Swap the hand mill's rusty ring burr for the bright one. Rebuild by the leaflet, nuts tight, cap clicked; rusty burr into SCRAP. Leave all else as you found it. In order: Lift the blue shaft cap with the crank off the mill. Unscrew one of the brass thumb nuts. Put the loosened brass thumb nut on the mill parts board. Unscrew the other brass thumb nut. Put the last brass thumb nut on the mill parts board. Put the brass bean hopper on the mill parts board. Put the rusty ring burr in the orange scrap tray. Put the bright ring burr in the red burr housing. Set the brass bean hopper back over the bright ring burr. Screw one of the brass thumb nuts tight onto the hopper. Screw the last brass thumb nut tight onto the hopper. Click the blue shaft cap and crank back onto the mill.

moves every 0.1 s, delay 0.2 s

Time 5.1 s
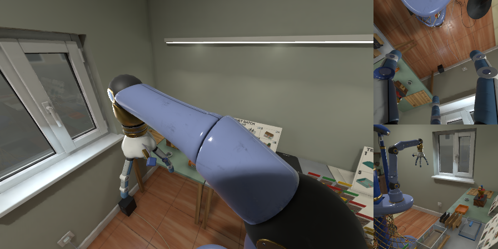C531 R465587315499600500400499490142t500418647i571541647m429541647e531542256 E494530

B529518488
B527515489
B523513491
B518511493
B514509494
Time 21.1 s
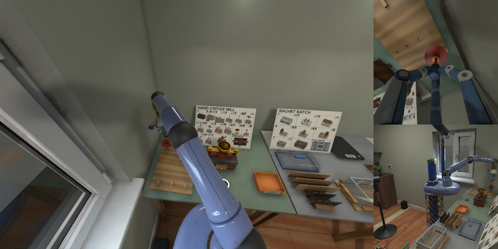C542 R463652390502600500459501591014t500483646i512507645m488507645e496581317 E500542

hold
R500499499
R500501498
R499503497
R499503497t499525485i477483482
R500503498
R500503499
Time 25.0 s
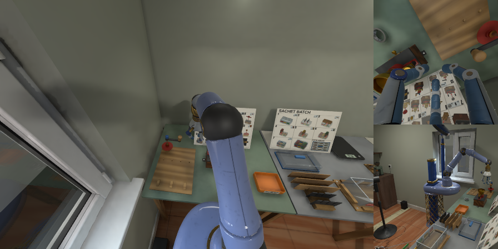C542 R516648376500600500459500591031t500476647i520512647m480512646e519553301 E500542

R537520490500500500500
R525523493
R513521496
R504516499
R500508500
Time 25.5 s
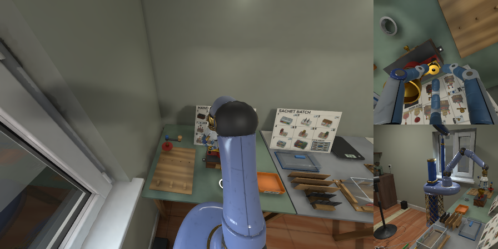C542 R535659371500600500459500591031t500476647i520512647m480512646e526552302 E500542

hold
R500500500
R500500500
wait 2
R508500511
R514501517
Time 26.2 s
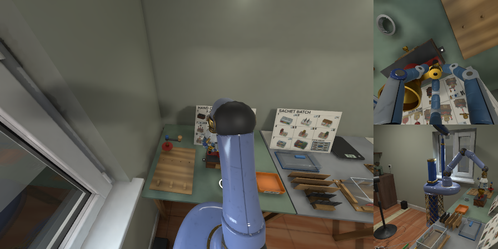C542 R535662371500600500459500591031t500476647i520512647m480512646e527553304 E500542

R508502492
R496500466
R478498480
R470499511i498493498
R494501528i500497499
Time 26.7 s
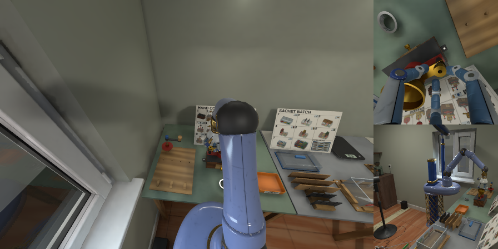C543 R538663368500600500459500591035t500476647i521520648m480512646e528552302 E500542

R524501520i500499500m507501499
R528499492t500505499m502500500
R505500469t500508498
R478499481500500500500t500502499e489492487
R470500510i498493499
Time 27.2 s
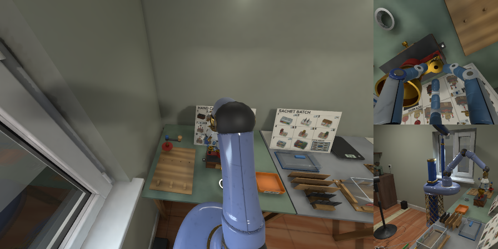C542 R538663372500600500459500591033t500475647i520515647m479511646e528554305 E500542

R494501528t500499500i499497499
R523501521m507501498
R528499492i500499500m502500499
R506500469t500508498
R478499481t500502500
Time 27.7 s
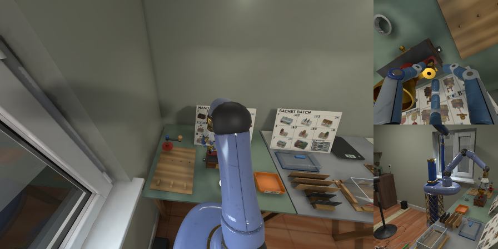C542 R536662374500600499459501591036t500470648i520512646m479512647e527555307 E500542

R470500510
R494501528i499497499
R524501521m508501499
R528499492m502500500
R506500469t500508497
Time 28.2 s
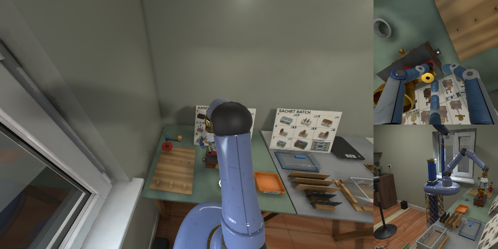C543 R532663372500600499459501591035t500472648i521512647m477512647e526554305 E500542

R478499481t500502499i500497500
R470499510i498493499
R494501528i499498499
R523501521i500499500m508501499
R527499492t500504499m502500499
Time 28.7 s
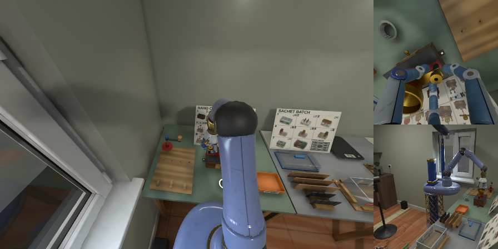C542 R532662370500600500460499591035t500477646i521513647m472510648e525553303 E500542

R506500469t500508498m501500500
R478499481t500502500
R470500510i498491499e483507506
R494501528t500499500i499498499
R523501521m508501498
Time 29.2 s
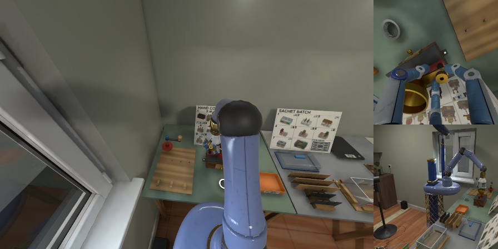C542 R535662368500600501459499591034t500477646i522514647m475510647e527551302 E500542

R528499492m502500499
R507500469t500508498
R478499481t500502500i500497500
R470499511i498491499
R494501528i499497500
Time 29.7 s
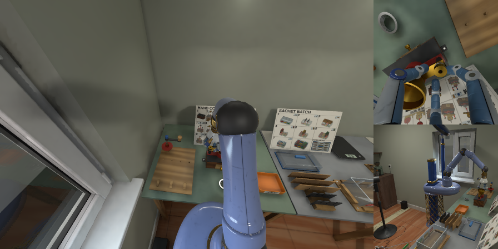C543 R538662368499600500459500591035t500476647i522520647m480511646e528552301 E500542

R524501521i499499500m509502499
R528499492m503500500
R506500469t500507498m501500500
R478499481t500502499
R470500510i498493499
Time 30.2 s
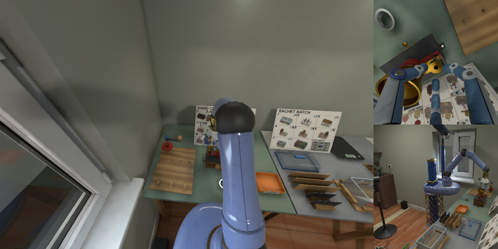C542 R538662372499600500459500591033t500475647i521515647m480512647e528554305 E500542

R494501528i499498499
R523501521t500499500i500499500m508501498
R527499492m502500499
R506500469t500507498
R478499481
